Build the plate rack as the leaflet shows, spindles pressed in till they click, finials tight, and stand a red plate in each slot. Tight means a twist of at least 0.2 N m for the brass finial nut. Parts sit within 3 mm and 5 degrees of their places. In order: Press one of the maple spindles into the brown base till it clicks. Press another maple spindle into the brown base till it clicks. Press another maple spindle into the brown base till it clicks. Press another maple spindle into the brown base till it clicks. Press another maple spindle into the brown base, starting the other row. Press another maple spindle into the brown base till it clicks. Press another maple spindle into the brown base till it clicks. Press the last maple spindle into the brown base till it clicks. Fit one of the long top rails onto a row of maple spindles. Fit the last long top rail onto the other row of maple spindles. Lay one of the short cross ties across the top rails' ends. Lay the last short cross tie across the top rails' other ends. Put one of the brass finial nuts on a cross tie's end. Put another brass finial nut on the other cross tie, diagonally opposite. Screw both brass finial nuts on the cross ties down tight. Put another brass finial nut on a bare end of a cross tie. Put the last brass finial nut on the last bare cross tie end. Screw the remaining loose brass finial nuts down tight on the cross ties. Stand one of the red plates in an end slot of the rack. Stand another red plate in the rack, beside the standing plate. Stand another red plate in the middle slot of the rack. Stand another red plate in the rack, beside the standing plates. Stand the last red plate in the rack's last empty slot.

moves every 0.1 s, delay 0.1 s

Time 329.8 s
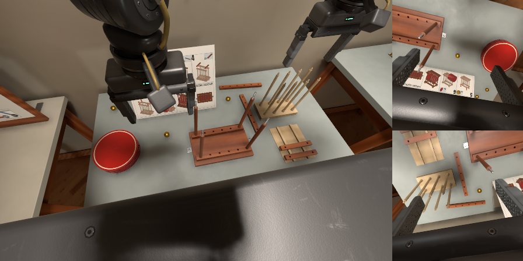C562 R573570346500600500402500482110e615484302 L480570302500600500402500481110e419486302 E489561

hold
R500498500 L500498500
R500492500e500492500 L500492500e500492500
R500483500e500483500 L500483500e500483500
R500476499e500477499 L500476499e500477499
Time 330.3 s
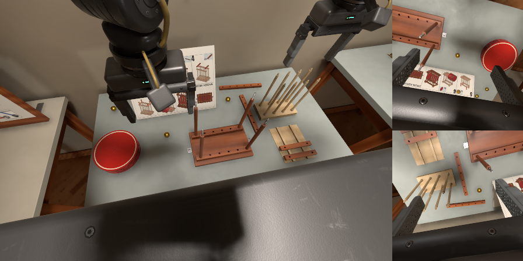C562 R573570346500600500402500482110e615485301 L480569302500600500402500481110e419487301 E489561

R500473499e499476498 L499473499e499475498
R499474499e499476499 L499474499e499476498
R499476500e500477500 L500477500e500477500
R500478500e500478501 L500479500e501478501
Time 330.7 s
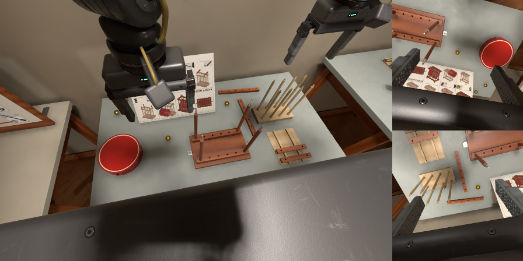C562 R573568346500600500402500482110e615485301 L480568302500600500402500481110e418486301 E489561

R500478500e500478500 L500478500e500478501
R500478500e500478500 L500478500e500478500
R500479500e500479500 L500479500e500479500
R500484500e501481502 L500484500e501481503
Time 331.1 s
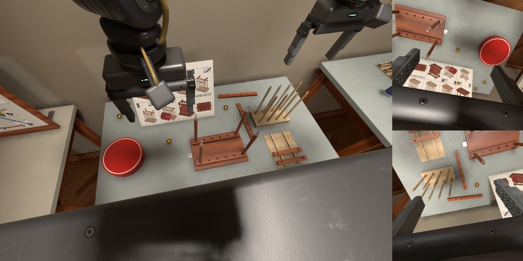C562 R573568346500600500402500481110e615485301 L480568302500600500402500481110e418486301 E489561

R500492500e501489503 L500492500e501489503
hold
hold
R500500500 L500499500
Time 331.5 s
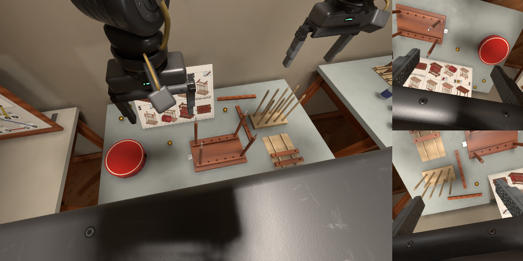C562 R573570346500600500402500481110e615485302 L480570302500600500402500481110e419486302 E489561

hold
hold
B499500502
B497500509
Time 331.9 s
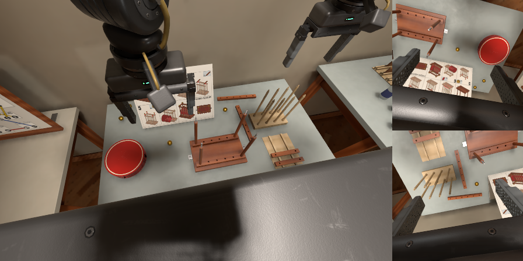C562 R573570346500600500402500481110e615485302 L480570302500600500402500481110e419486302 E489561

B494500520
R499499500 L499500499 B491500532
B488500542
R497498498 B484499552
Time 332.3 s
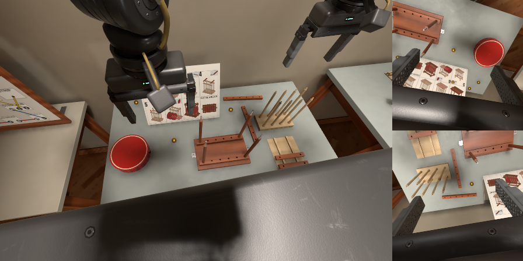C562 R573570346500600500402500482110e616485300 L480570302500600500402500481110e419486303 E489561

R497499498 B482499560
B480499567
L499499499 B478499571
R500500500 B477498576
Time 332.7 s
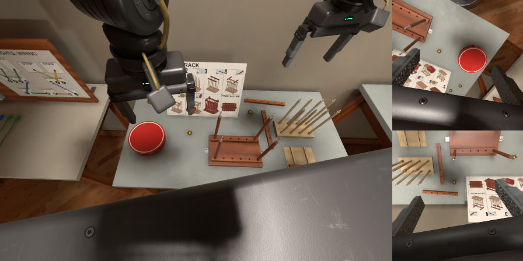C562 R572570346500600500402500481110e617484300 L480570302500600500402500481110e421486305 E489561

B476498579
R499499500 B476498580
B476498577
B477498575
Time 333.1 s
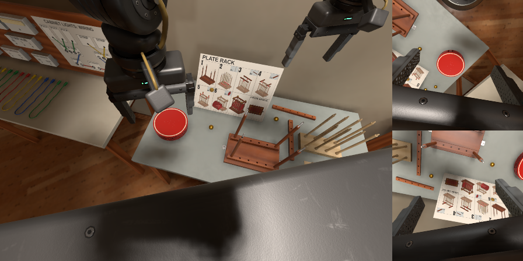C562 R572570346500600500402500481110e617484300 L480570302500600500402500481110e421486305 E489561

B478498572
B480499565
B482499558
R502501500 B484499552
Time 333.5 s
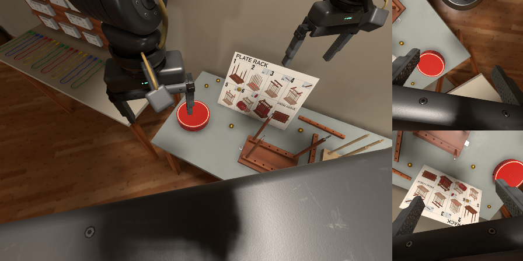C562 R572570346500600500402500481110e616484301 L480570302500600500402500481110e420486304 E489561

B487499542
R501500500 B490499532
L502500500 B494500521
hold
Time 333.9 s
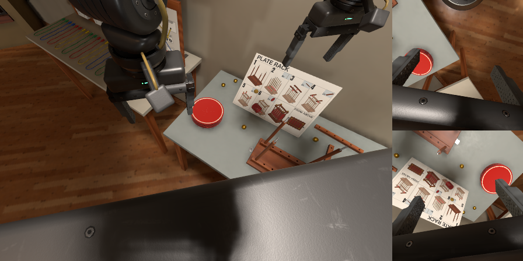C562 R572570346500600500402500481110e616484302 L480570302500600500402500481110e419486303 E489561

R502501501 B498500497
L501501502 B494500485
B490500472
R502498496 L502499497 B485500459
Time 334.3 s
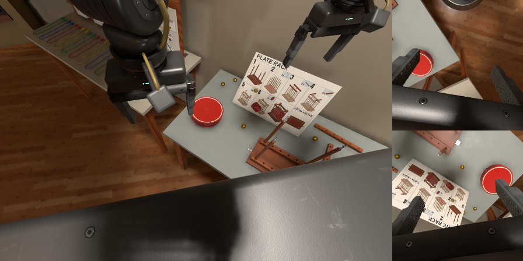C562 R573570346500600500402500482110e615484302 L480570302500600500402500481110e418486300 E489561

R503498495 B481501448
B477501438
B475501432
R501500499 B473502426
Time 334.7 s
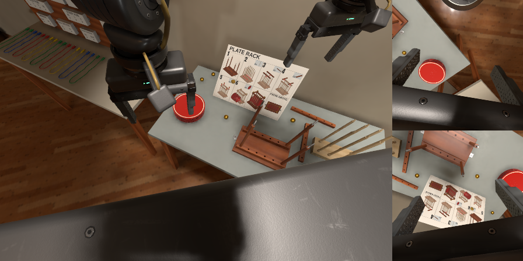C562 R573570346500600500402500482110e613485306 L480570302500600500402500481110e416486301 E489561

B472502422
B471502421
L500499498 B471502423
B473502427
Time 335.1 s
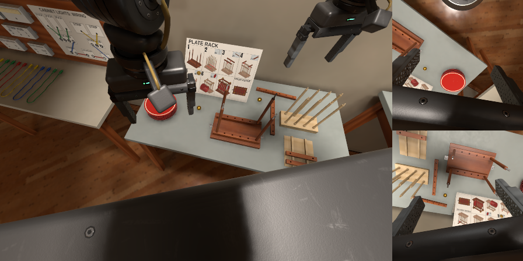C562 R573570345500600500402500482110e613485306 L480570302500600500402500481110e416486300 E489561

B475502433
B478501441
L497501502 B481501450
R496500502 B486501461
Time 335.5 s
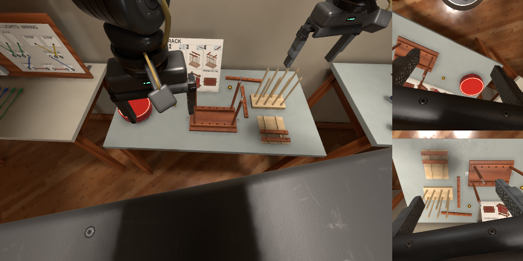C562 R573570346500600500402500481110e614485305 L481569302500600500402500481110e417486301 E489561

B490501474
R498500502 B495500488
B503500497
R497500503 L497501502 B516500500
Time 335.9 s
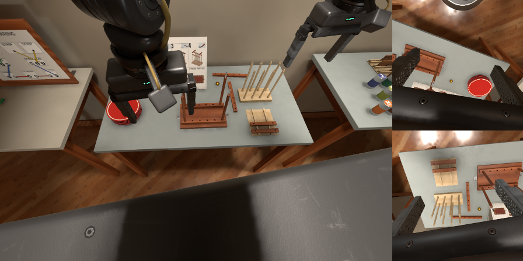C562 R573570346500600501402500481110e615485302 L480570302500600500402500481110e418486302 E489561

R497501504 B530500501
B543500500
B553500500
L500501505 B558500500
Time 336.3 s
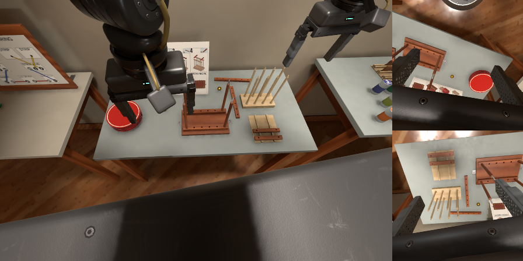C562 R573570346500600501402500481110e616485300 L480570302500600501402500481110e419486300 E489561

B558500500
B553500500
B543500500
B530500500
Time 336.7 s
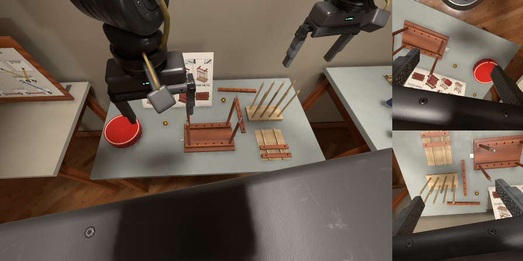C562 R573570346500600500402500482110e616484298 L480570302500600500402500481110e419486298 E489561

B515500500
hold
hold
hold
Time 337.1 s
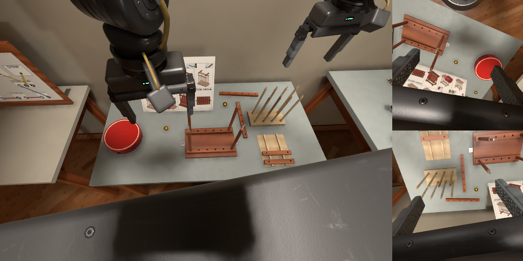C562 R573570346500600500402500482110e615484301 L480570302500600500402500481110e419486301 E489561

hold
hold
hold
hold
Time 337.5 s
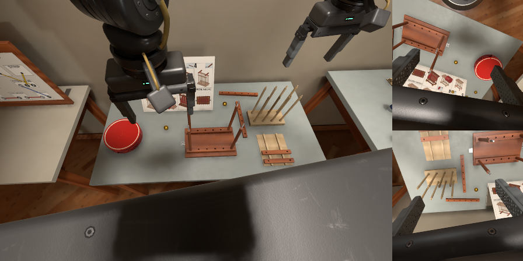C562 R573570346500600500402500481110e615484301 L480570302500600500402500481110e419486301 E489561

hold
L491504498500497500500
L479510500500493500500
L464516503500489500500
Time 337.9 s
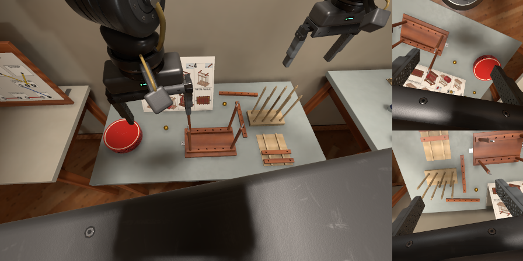C562 R572570346500600500402500481110e615484302 L478571302500600500402500479110e417486302 E489561

L454520504500486500500
L449523503500484500500
L448523502500483500500e453517491
L449523501500483500500e455509483
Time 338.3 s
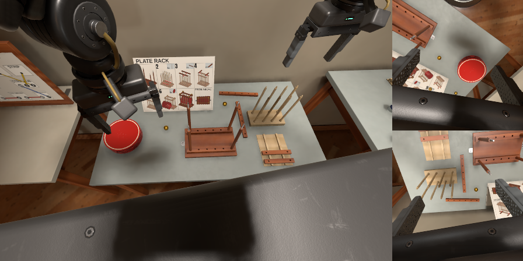C562 R573570346500600500402500481110e616484301 L460579303500600500409500459110e402493301 E489561

L451522501500483500500e457510481
L450522502500483501500e456517482
L450523503500484501500e459517480
L449523503500484500500e461515476
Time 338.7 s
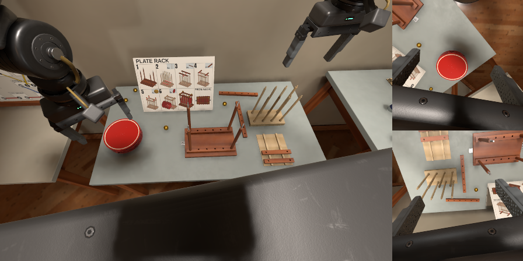C562 R573570346500600500402500481110e615484302 L439589304500600500421500439110e383499295 E489561

L449523502500483500500e460518474
L450522501500483500500e461524474
L449523502501484501500
L450522503501484501500
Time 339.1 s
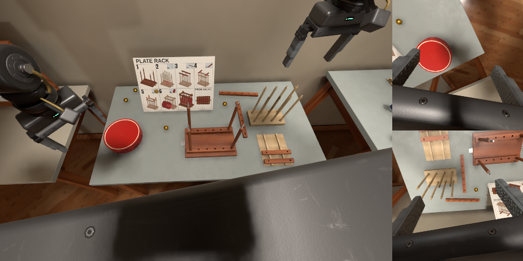C562 R573570346500600500402500481110e615485302 L419598305501600500438500422110e367507285 E489561

L449523503500483501500
L450522503500484501500
L453522502500485501500e478521472
L463517502501488501500
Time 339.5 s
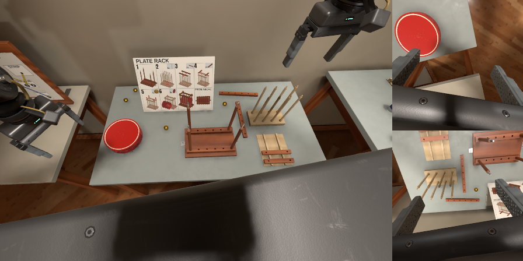C562 R573570346500600500402500481110e615485302 L398608306500600500457500410110e353519272 E489561

L475511502501491500500
L488504502
L497501501
L500500501500500501500
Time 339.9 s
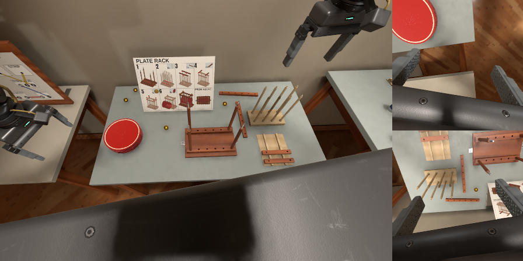C562 R573570346500600500402500481110e616484302 L389612306501600500467501406110e348524265 E489561

hold
hold
hold
R501499500
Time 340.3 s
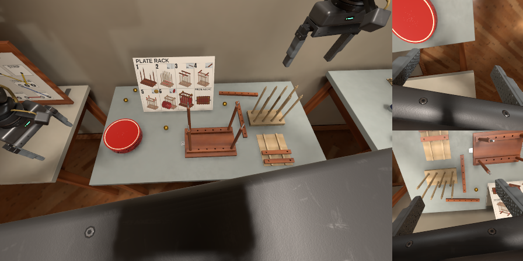C562 R573570346500600500402500481110e615484301 L389612306500600500467500406110e348524265 E489561

R505499500501501501500
R509498501501503502500 L501499500
R513497501501503502500e510501490
R516496501502504503500e511500486
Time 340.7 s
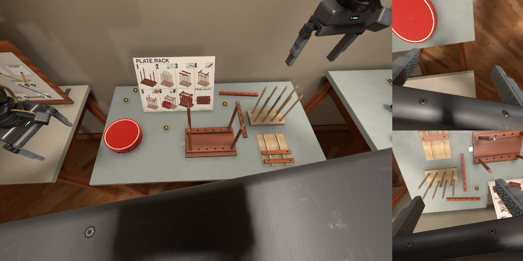C562 R575569346498600501401499484110e618485300 L389612306500600500467500406110e349524265 E489561

R518496501502505503500e515502483
R521496500503506504500e518506482
R524497500503506505500e520507479
R526499500503506506500e522510477
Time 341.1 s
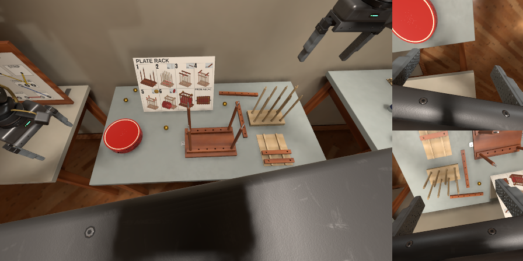C562 R583568346493600505401494491110e623486294 L389612306500600500467500406110e349524265 E489561

R528500499503507507500e523513476
R528502498503507508500e525517475
R527505497503507509500e525520475
R526508496503506510500e526524475
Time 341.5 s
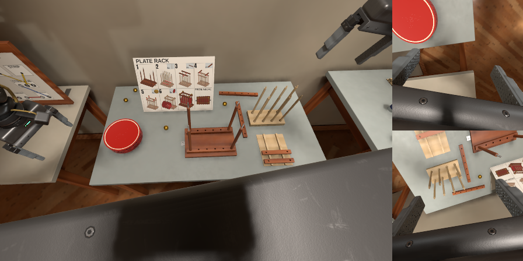C562 R594568346483598510401483500110e633492284 L389612307500600500467500406110e348524265 E489561

R524511496503506511500e525528477
R521516497503505512500e525534479
R516520498502504512500e523537482
R511523499502502513500e521540486 L500500500
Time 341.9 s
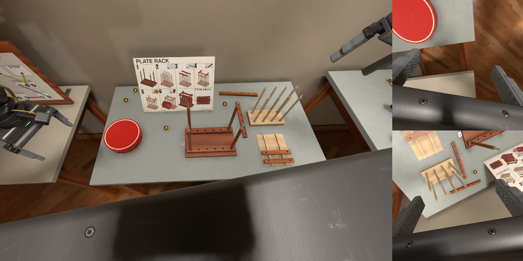C562 R603574345468593516406467506110e644504274 L389612307500600500467500406110e348524266 E489561

R504525501502501514500e519543490
R497528504503500514500e516546495
R490530506502498513500e513547502
R483530508502496513500e509549509
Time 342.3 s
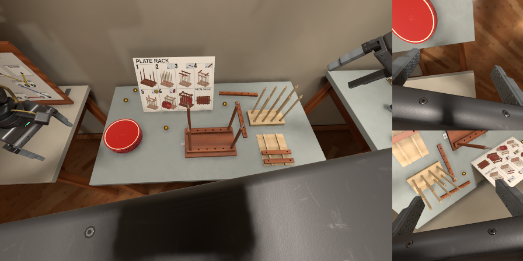C562 R604584346450585519414449505110e652521270 L389612306500600500467500406110e348524266 E489561

R476528511503494513500e505545513
R469527513503492513500e501545520
R462525514503490511500
R456522516503489510500
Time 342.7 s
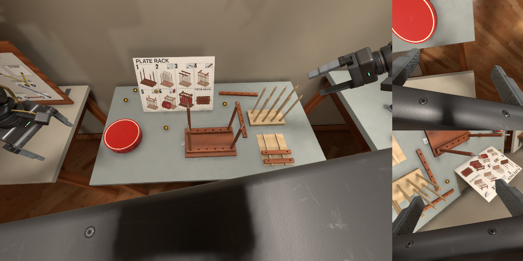C562 R594596350434573516425434495110e654540275 L389612306500600500467500406110e348524266 E489561

R453519516504488508500e490530535
R450514516504486507500e485522540
R449509516505485505500e482514544
R449507514505484502500e477509543
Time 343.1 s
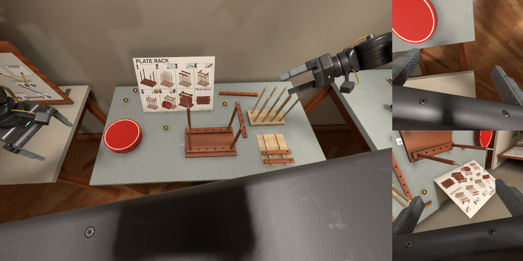C562 R574603357424564506436426479110e649553290 L389612306500600500467500406110e348524265 E489561

R450504513506484500500e475503544
R453502512507484499500e474494541
R457500511508484497500e473487540
R462497511508485495500e472481539
